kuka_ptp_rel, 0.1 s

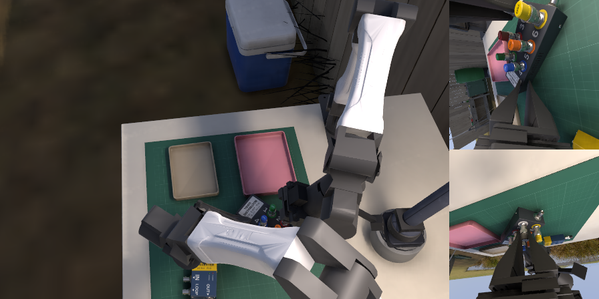R joints 72 7 113 52 119 73, 198 -12 877, 50 -2 -87, 5 100 0, 13. L joints 35 39 88 48 39 7, 305 -34 854, -39 -67 -63, 31 55 -77, 15. Camera 364 369 1719, -2 -56 -83, -100 4 0

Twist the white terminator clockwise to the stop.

R: PTP_REL {A1 0.03, A2 0.70, A3 -0.87, A4 1.45, A5 0.09, A6 2.74}
R: GRIP(10.9)
L: GRIP(14.6)
